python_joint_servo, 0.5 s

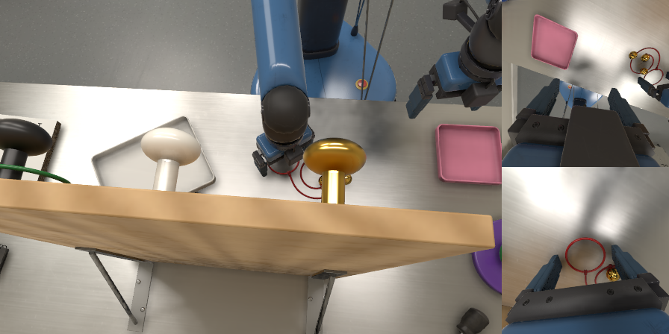R joints 2 17 62 0 -79 -25, 528 -229 12, 0 0 -100, -40 92 0, 94. L joints -21 22 86 0 -108 21, 530 40 182, 0 0 -100, 0 -100 0, 94. Torso joints 801. Camera 794 -278 769, -32 -3 -95, 11 99 -7
right.servo_j([0.031, 0.302, 1.084, 0.000, -1.387, -0.438])
right.gripper.move(0.094)
left.servo_j([-0.372, 0.383, 1.500, 0.000, -1.883, 0.372])
left.gripper.move(0.094)
torso.move(0.801)

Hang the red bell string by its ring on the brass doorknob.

right.servo_j([0.031, 0.305, 1.075, 0.000, -1.379, -0.438])
right.gripper.move(0.032)
left.servo_j([-0.373, 0.386, 1.496, 0.000, -1.883, 0.373])
